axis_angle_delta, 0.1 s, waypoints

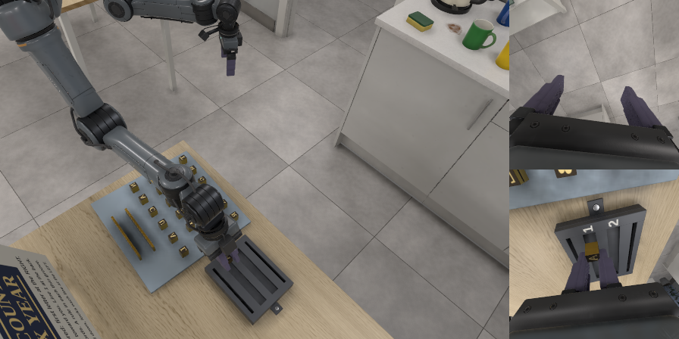R 412 -715 67, 24 -25 -94, 86 51 8, 19. L 545 18 75, 0 0 -100, 0 100 0, 94. Base. Camera 329 -1063 932, 19 56 -80, 97 -23 7

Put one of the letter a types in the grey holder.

right position: 0.0 -0.1 -0.3; rotation: -0.75 0.32 -0.58 1.0; gripper: 1.1
left position: 0.0 0.0 0.1
base: 0.0 0.0 0.1
